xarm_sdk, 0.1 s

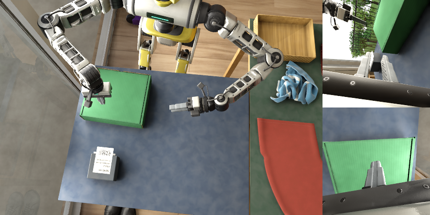R 483 -159 173, 16 5 -99, 30 -95 0, 0. L 427 149 163, 32 -92 -24, -8 23 -97, 25. Base. Camera 749 191 1220, -28 -8 -96, -27 96 0
right.set_servo_cartesian([482.8, -158.9, 172.7, -179.7, -9.7, 17.4])
right.set_gripper_position(0)
left.set_servo_cartesian([426.6, 149.0, 162.5, -104.1, -0.2, -161.0])
left.set_gripper_position(195)
base.move(0.0, 0.0, 0.0)

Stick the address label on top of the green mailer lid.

right.set_servo_cartesian([482.6, -158.7, 172.6, -179.7, -9.7, 17.3])
left.set_servo_cartesian([431.4, 146.7, 161.5, -104.1, -0.2, -161.0])
